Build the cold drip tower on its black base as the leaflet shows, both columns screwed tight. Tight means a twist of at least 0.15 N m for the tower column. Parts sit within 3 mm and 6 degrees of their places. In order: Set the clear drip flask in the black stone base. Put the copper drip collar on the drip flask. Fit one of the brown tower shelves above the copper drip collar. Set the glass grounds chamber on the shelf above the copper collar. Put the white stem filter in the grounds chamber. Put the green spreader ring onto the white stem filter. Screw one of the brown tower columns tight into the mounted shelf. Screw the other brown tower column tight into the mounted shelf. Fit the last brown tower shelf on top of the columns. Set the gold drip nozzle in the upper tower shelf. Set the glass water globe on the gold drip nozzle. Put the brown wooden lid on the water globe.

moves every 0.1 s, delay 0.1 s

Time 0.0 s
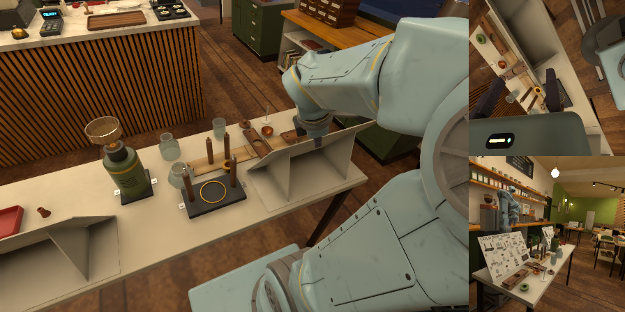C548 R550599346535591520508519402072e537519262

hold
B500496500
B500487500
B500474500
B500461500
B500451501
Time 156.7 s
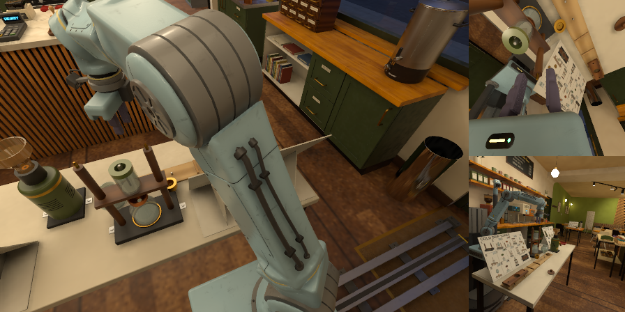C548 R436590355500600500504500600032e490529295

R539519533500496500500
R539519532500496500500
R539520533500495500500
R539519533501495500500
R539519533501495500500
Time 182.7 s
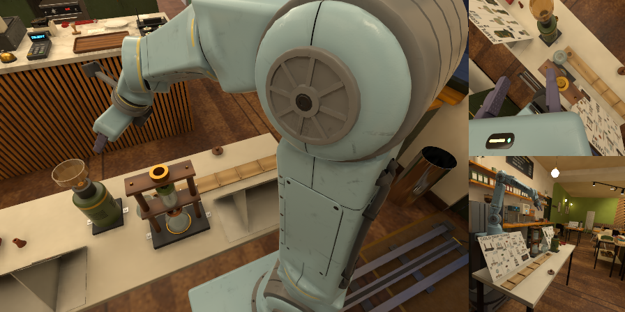C548 R433585344439578513521501598062e518520282

B500529500
B500514500
hold
hold
hold
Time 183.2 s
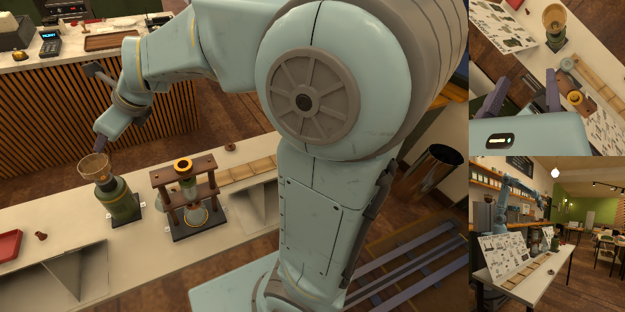C548 R433585344439578513521501598062e518520282

hold
hold
R498505504501492499500
R496511508501483498500
R494517512502475498500
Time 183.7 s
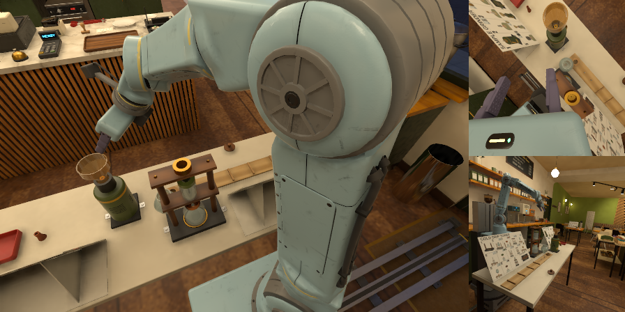C548 R432587345439579508513500599062e516520284

R494519513503471498500
R494520514503469497500
R494520514502469497500
R494521514502469497500
R495521514503469497500
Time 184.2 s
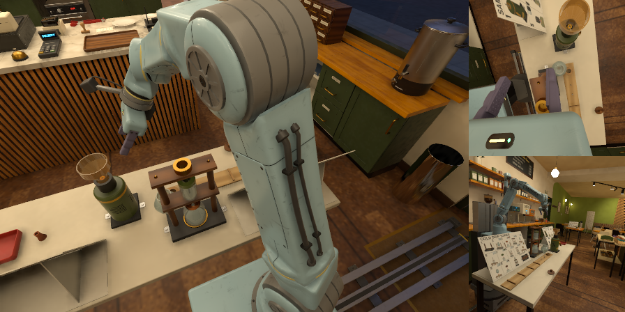C548 R429597352447582479459496591062e502526299

R495520515503469497500
R496520515502469497500
R496522515502469497500
R496524515503469498500
R496530516503469498500
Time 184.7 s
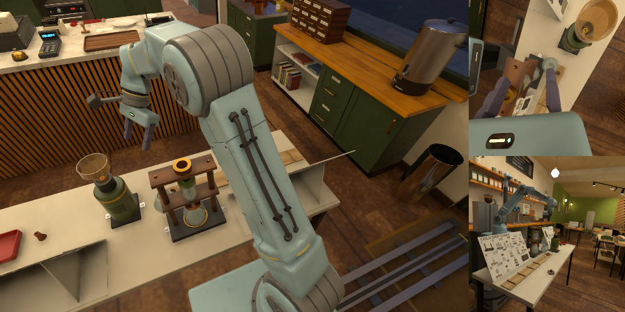C548 R427609360472587459414497552062e490539319

R496538515502471497509
R497546512502476497500
R498550509502481498500
R499550506502488499500
R499552503501494500500
